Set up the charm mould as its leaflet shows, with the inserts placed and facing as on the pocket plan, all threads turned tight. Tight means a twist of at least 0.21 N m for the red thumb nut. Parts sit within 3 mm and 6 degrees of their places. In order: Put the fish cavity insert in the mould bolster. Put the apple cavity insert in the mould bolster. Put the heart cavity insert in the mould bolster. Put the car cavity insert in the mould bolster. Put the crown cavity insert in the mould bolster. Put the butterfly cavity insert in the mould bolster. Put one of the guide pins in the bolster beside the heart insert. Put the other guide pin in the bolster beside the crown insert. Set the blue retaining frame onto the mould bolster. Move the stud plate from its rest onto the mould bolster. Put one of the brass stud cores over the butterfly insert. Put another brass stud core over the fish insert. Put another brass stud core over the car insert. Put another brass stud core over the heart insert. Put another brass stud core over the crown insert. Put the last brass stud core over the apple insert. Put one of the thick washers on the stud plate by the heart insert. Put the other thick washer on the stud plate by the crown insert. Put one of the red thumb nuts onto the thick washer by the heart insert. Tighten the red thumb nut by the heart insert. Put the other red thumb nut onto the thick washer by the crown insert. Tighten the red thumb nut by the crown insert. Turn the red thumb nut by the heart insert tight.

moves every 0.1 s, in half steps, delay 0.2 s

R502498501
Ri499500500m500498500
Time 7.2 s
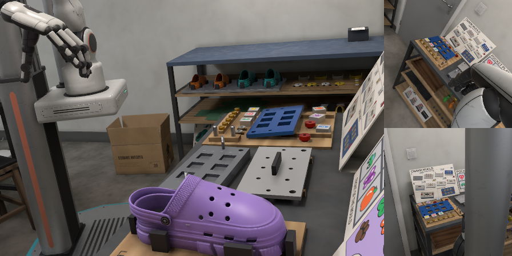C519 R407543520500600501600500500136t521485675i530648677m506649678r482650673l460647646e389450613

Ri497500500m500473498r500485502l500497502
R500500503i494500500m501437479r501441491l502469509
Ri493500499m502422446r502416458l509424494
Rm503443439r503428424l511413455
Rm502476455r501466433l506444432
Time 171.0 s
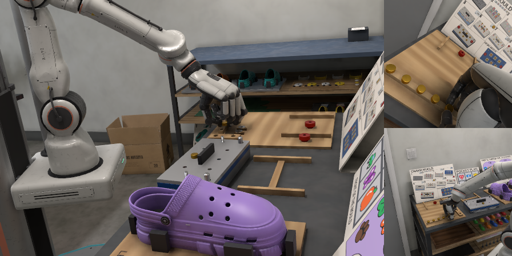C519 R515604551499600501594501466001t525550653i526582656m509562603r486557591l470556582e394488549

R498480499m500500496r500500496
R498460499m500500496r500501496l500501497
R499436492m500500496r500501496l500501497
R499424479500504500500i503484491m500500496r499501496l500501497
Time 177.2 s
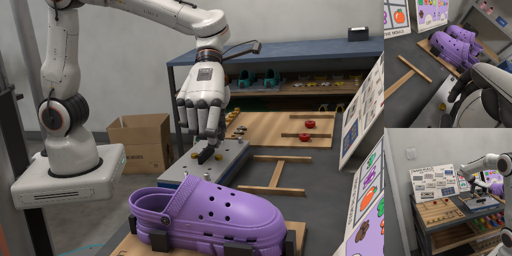C519 R507588480499600497477497403013t524542654i524592656m509561605r486557594l470556583e417491543

R512498610503444500500
R513498611503442500500
R513500611504442498500
R513500611506442499500
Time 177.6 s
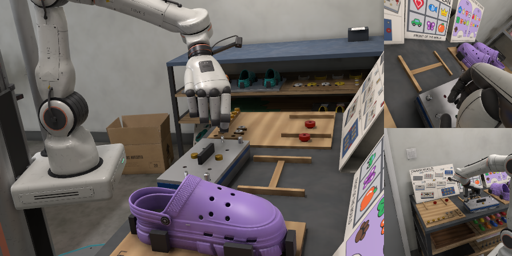C519 R510588502499600497517497401013t524542654i524592656m509561605r486557594l469555585e404488548

R513498611506442499500
R513498608506444499500
R515498609506444499500
R515500609506442499500
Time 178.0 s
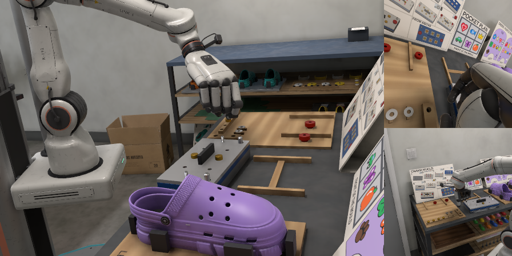C519 R514588526499600498557499418013t524542654i524592656m509561605r486557594l469555585e394488549

R513500602506444499500
R511500586506446499500
R509514566506458499500
R506536543506480499500
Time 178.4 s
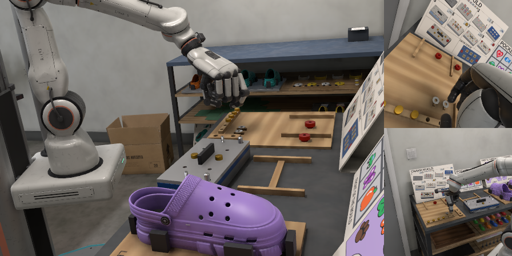C519 R517588549499600499586500448013t524542654i524592656m509561605r486557594l469555585e390488548

R503550525
R501548511
R500534500
R500516497501500498500
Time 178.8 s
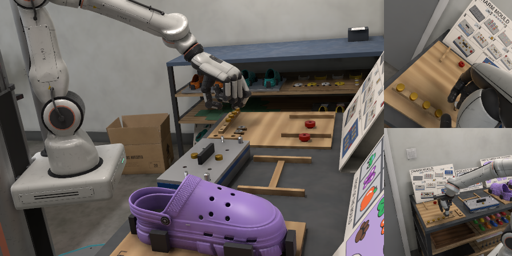C519 R518595560498600500594501466013t524542654i524592656m509561605r486557594l469555585e394488548

hold
hold
hold
hold
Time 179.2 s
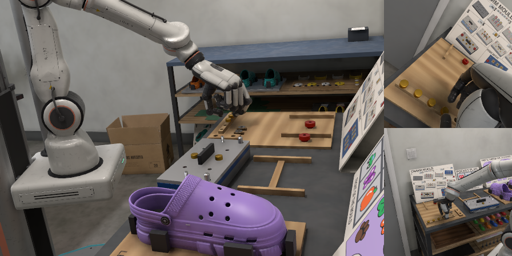C519 R519599560499600501594501466013t524542654i524592656m509561605r486557594l469555585e396488549

hold
hold
R500500497
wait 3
R497508500
R497518500
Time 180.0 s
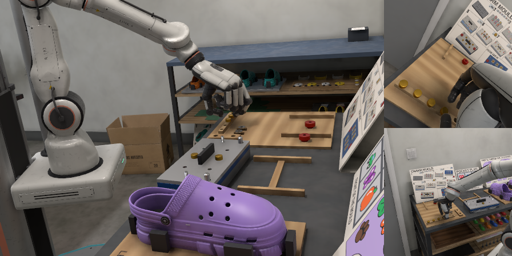C519 R519599560499600501594501466013t524542654i524592656m509561605r486557594l469555585e396488549

R497522500
R498522499
hold
R498504499
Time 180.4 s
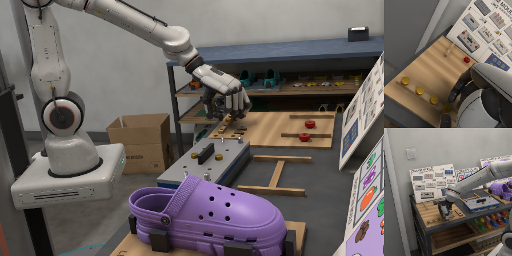C519 R518603560499600501594501466013t524542654i524592656m509561605r486557594l469555585e397488549

hold
R500498500
Rt500502500i500497500
Rt500508500i501492500
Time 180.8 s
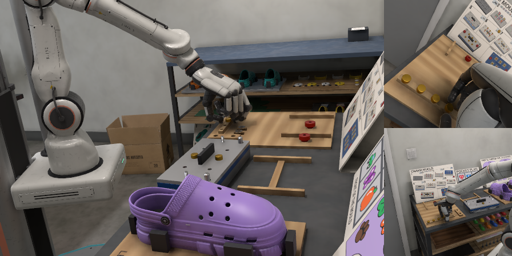C519 R518604560499600501594501466013t524542654i524592656m509561605r486557594l469555585e398488549

Rt501500500i500499500
Rt501504498i501496498m500501498r500500498l501500498
Rt500499500i500498500m500501500r499500500l501500500
Rt499506501i500496501
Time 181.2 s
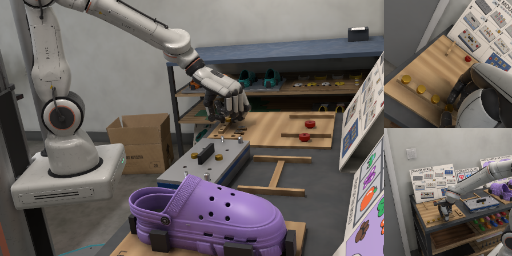C519 R519604560499600501594501466008t525546654i525588656m509561605r486557594l469555585e398488549

Rt499502501i500497501r500500501l500500501
Rt500504500i501495500
Rt501502498i501496498
Rt502509496i502490495m500500497r500501496l501501497
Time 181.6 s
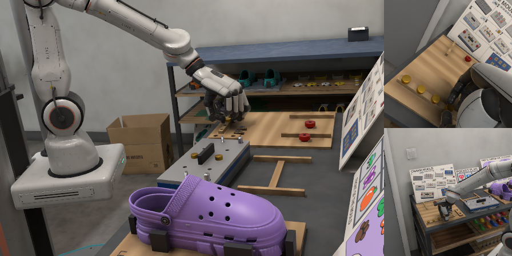C519 R519604560499600501594501466003t524549655i525585657m509562605r486557594l470555585e398488549

Rt502515492i503485491m500500495r500500496l501501496
Rt502517492i503484491r500500496
R498496499t502517492i503484491m500500495r500500496l501501496
R498480499m500500496r500500496
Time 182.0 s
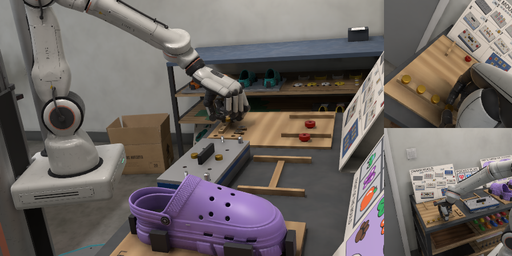C519 R519604560499600501594501466001t525550653i526582656m509562601r486557591l470556581e398488549

R497460497m500500496r500500496l501501497
R496436489t503516493m500500496r500501496l500501497
R492426475m500500496r500501496l500501497
R482444442m500500496r500501496l500501497
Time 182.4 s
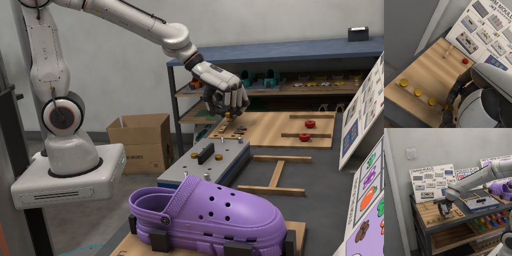C519 R518598560499600501594501466000t524551653i527582656m509562596r486557586l470557578e396488549

R475474410m500500496r499501496l500501497
R470492394
R470498394m500501497r499502498l500501498
R468500392
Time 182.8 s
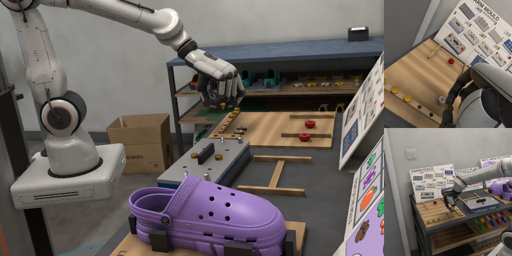C519 R514589546499600501594501466000t524551653i527582656m509562591r486558581l469559574e385489548

R468500392
R467500391m500501500r500502499
R468500390
R470500391
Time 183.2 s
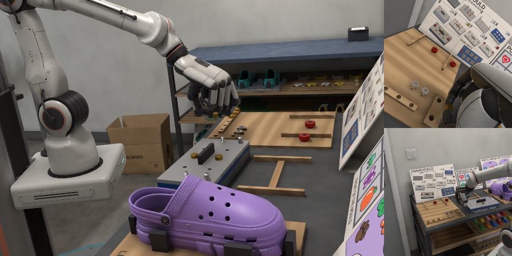C519 R507589523500600502594501466000t524551653i527582656m509563589r486560580l469560572e381490553

R470502394
R470508404
R476516419
R486530453
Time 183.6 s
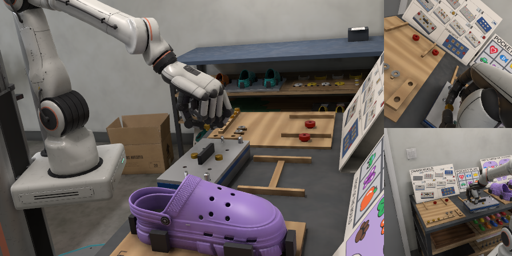C519 R501589501500600503594501466001t524551653i527582656m509564589r486561579l469560572e384489556

R494536482
R497526500
hold
hold
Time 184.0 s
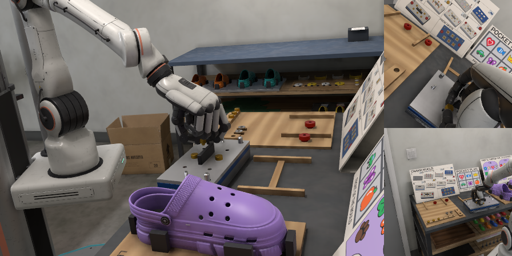C519 R498595492500600503594501466001t524551653i527582656m509564589r486561579l469560572e390488554

hold
hold
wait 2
Rt504516493
hold
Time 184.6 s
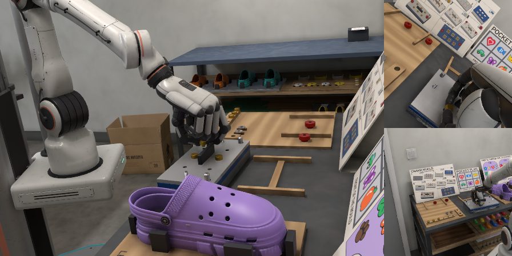C519 R498595492500600502594501466001t524551653i527582656m509564589r486561579l469560572e390488554

hold
R500502503497500500500
R500504503496500499500
R500508503496500499500
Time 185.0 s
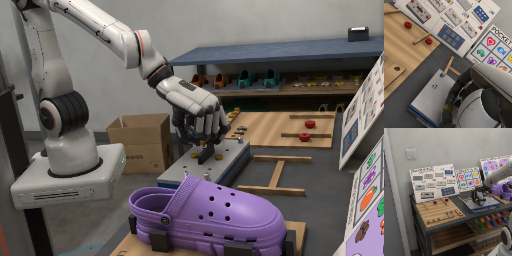C519 R498595492500600502594501466001t525551653i527582656m509564589r486561579l469560572e390488554

R499510502
hold
hold
Rt503512495i501487494
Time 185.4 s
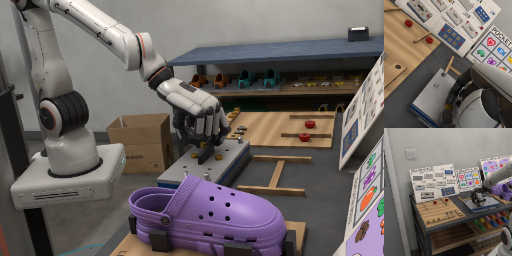C519 R498597493500600499594500466001t525551653i527582656m509564589r486561579l469560572e389488554

Rt501504498i500495498
Rt500499500i500501500
Rt500499500
Rt500498500i501501500
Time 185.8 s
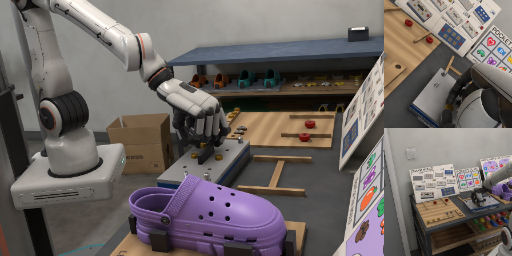C519 R498597493500600499594500466002t525550653i526583656m509564589r486561579l469560572e390488554

Rt500498500i500502500
Rt500494500i499506500m500499503r500499502l500499502
R500500500t499492501i498508500m500499508
Rt500495501i498508501m500497511r500497508l501497507
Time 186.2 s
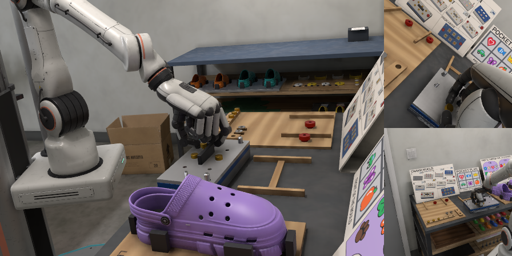C519 R498597493500600499594500466005t525548653i527585656m509564589r486561579l469560572e390488554

Rt500498501i498505501m500498510r500498505l501498504
R500498500i498503501m500500508r500496506l501498508
R500484500i498502501r500497505l501499506
R501468506m500501503l501499506
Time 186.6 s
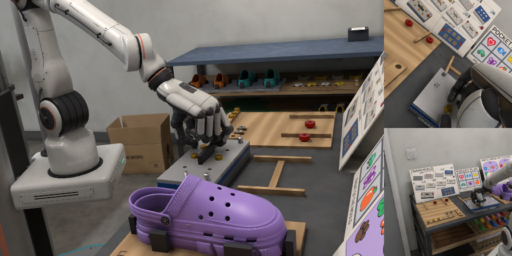C519 R498597493500600499594500466014t525542654i525592656m509561600r486558586l469557578e390488554

R509464530i500498500r500500503
R518472558r500501502
R524486581502500501500i500497500r500501502
R529494595r500501502
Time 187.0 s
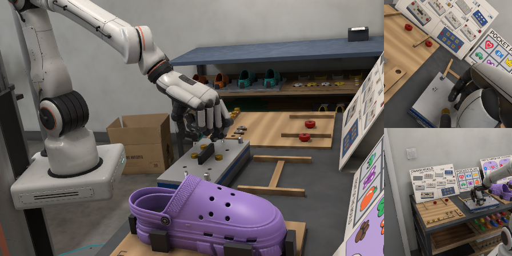C519 R500591497500600499594500466015t525542655i524594657m509562605r486555591l470555584e385489556

R531500599
R529498601
R529498601
R531500602504500498500
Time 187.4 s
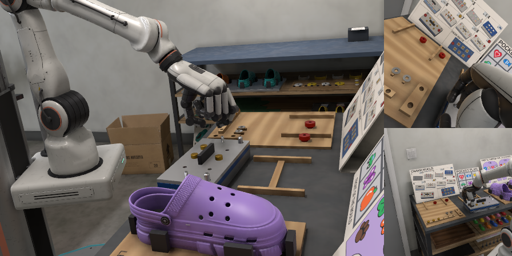C519 R505590514499600498594500466014t525542655i524592657m509562605r486556593l470555585e382489554

R531500602506500499500
R531500599
R529500601504498501500
R528500599
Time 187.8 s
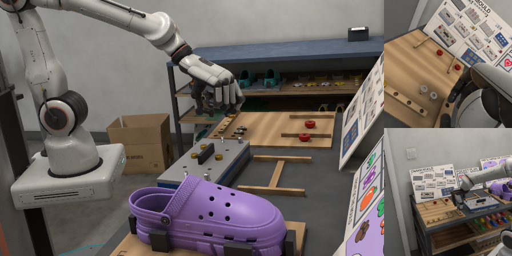C519 R512590536499600499594500465013t525542655i524592657m509562605r486557593l470555585e383489550

R528500599
R527504594
R522520572
R515538545
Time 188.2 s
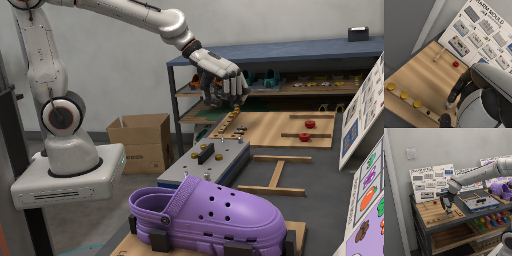C519 R518590557499600499594501466013t525542655i524592657m509562605r486557593l470555585e391488548

R505544522
R501536506
R497520497
R498506496503500500500
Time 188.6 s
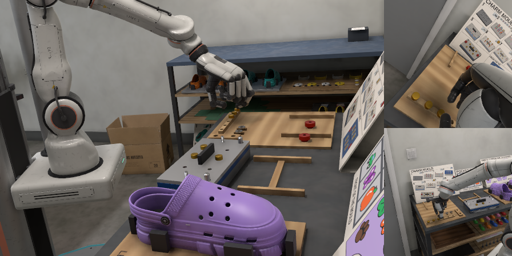C519 R522598569499600499594501466013t525542655i524592657m509562605r486557593l470555585e401488550

hold
hold
hold
hold
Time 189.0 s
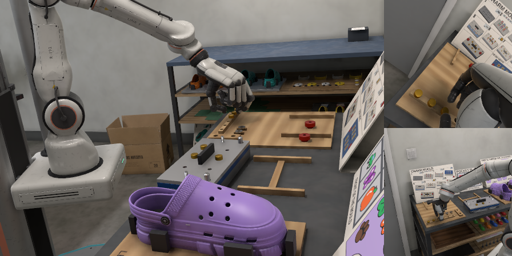C519 R522599569499600500594501466013t525542655i524592657m509562605r486557593l470555585e401488550

hold
R498498496
hold
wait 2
R497508500
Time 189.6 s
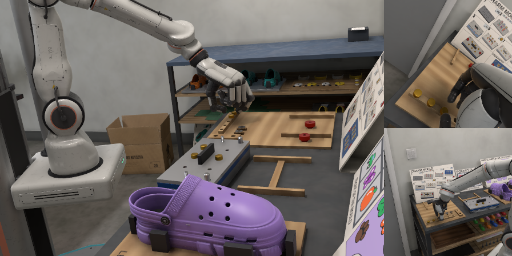C519 R522599569499600501594501466013t525542655i524592657m509562605r486557593l470555585e401488550

R497518500
R497524500
R498522499
R498514499
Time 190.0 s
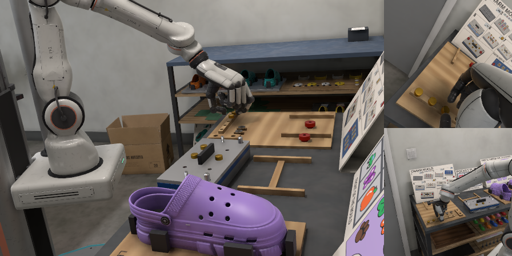C519 R522602569499600501594501466013t525542655i524592657m509562605r486557593l470555585e402488551

hold
hold
hold
Rt500505500i501494500
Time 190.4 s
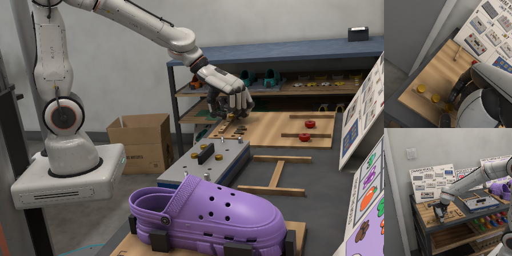C519 R522604569499600501594501466013t525542655i524592657m509562605r486557593l470555585e403488551

Rt499510500i501489500
Rt500502499i501497498
Rt500507497i501493496m500500497r500501497l500501497
Rt500500499i501495498m499500500r500501500l500500499
Rt501507497i502488497m500500497r500501497l500500497
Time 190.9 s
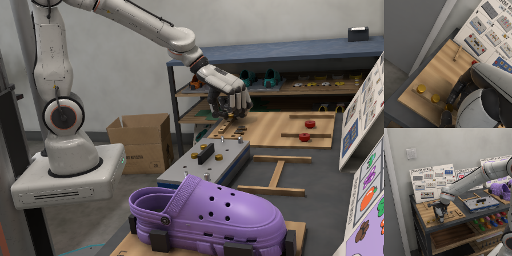C519 R522604569499600501594501466004t524548655i525585657m509562605r486557593l470555585e403488551

Rt502513494i503484493m500500495r500500496l501501496
Rt502515492i503484491m500500495l501501496
R498488499t502517492i503483491m500500496r500500496l501501496
R498470499t502516493m500500496r500501496l500501497
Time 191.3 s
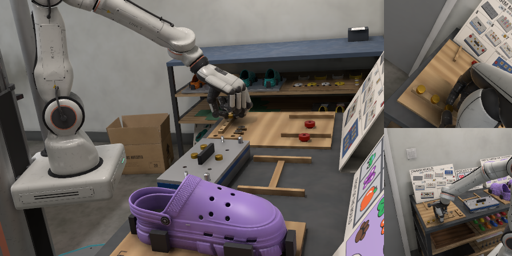C519 R522604569499600501594501466002t525549653i526581656m509562601r486558590l470556581e403488551

R498446493m500500496r499501496l500501497
R497426482m500500496r499501496l500501497
R495432455500506500500m500500496r499501496l500501497
R491460421502516501500
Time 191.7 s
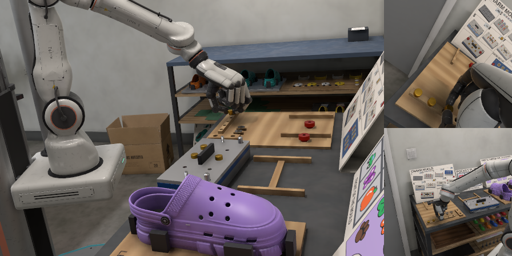C519 R522598568499600501594501466001t525550653i526581656m509562596r486558585l470558577e400488550

R488488398500520503500m500501496r500501497l500501498
R487496389499520502500
R487500389497522500500t502515494i503484492m500502498r500502498l500501499
R486500386497522500500
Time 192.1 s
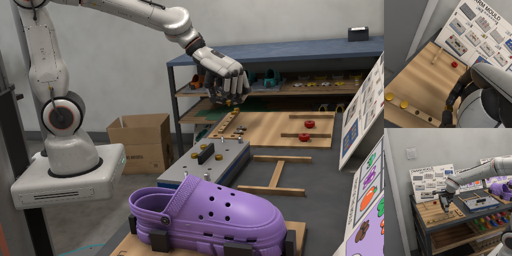C519 R520589553499600502590502457001t525550653i526581656m509562591r486559581l469559574e392488548

R486500386497520500500
R488500388497520500500t502514494
R488500388497522500500t502513495i503485492
R486500386497522500500t502512495i503486492r500501500
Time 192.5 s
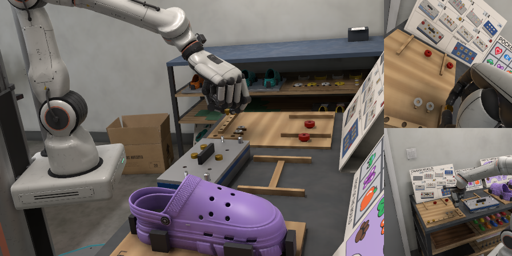C519 R517589530499600502583502444002t525549654i526581656m509564589r486560579l469560572e390488550

R486500386497520500500
R488500388497520500500t502511495i503486493
R487504395497520500500i502487493
R487512408496518502500
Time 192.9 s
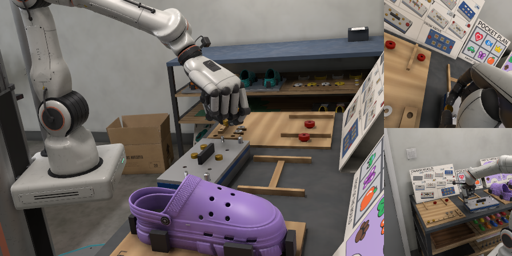C519 R514589506499600503574503432002t525549654i526581656m509564589r486561580l469560572e394488550

R491522434494512501500
R497532469496506499500
R498532493
hold
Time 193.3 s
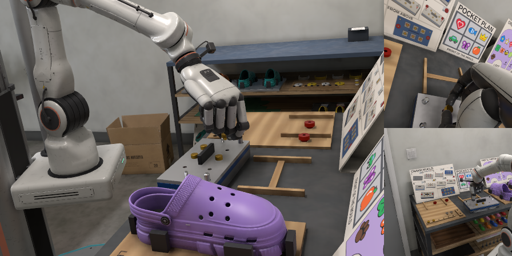C519 R512591487499600503565503424002t525549654i526581656m509564589r486561580l469560572e400488548

hold
hold
hold
hold
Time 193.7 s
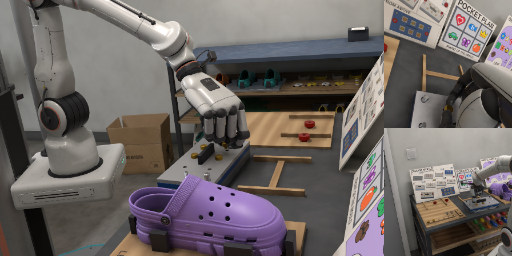C519 R512595486499600502564502423002t525549654i526581656m509564589r486561580l469560572e401488547

hold
R499500502
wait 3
R501500498498500499500
R503502500498500496500
R501504498t502512495i503486492
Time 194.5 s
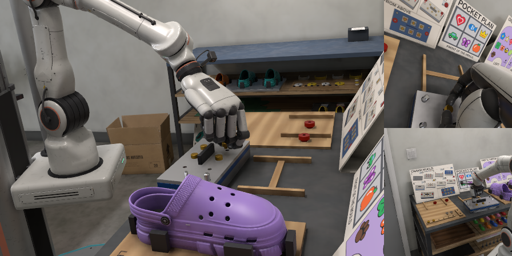C519 R512596486499600502564502423002t525549654i526581656m509564589r486561580l469560572e401488547

R501504498497500497500
R500504500498500499500
R499506502
hold
